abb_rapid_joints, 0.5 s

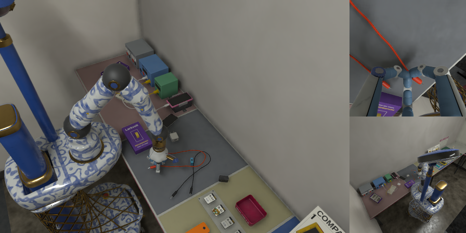R joints 34 32 0 129 -3 23 150, 331 -188 31, -7 2 -100, -100 1 7, 0, tips 0 -3 130, 8 6 131, -8 4 130. Torso joints 551. Base. Camera 18 -869 1180, 35 59 -73, 86 -51 0
MoveAbsJ [34.0,31.8,0.2,129.3,-3.3,23.0,149.5], vmax, fine, tool0;
g_MoveTo 0.0;
Set_thumb [0.0,-3.1,130.5];
Set_index [8.5,6.4,130.9];
Set_middle [-7.6,3.9,130.2];
Set_torso [551.2];
Set_base [0.0,0.0,0.0];

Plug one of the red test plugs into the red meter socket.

MoveAbsJ [37.1,26.9,1.9,122.5,-3.3,32.9,142.0], vmax, fine, tool0;
g_MoveTo 1.8;
Set_thumb [0.0,8.8,121.1];
Set_index [-7.5,-4.6,116.6];
Set_middle [8.3,-4.1,116.9];
Set_base [0.1,0.0,0.0];
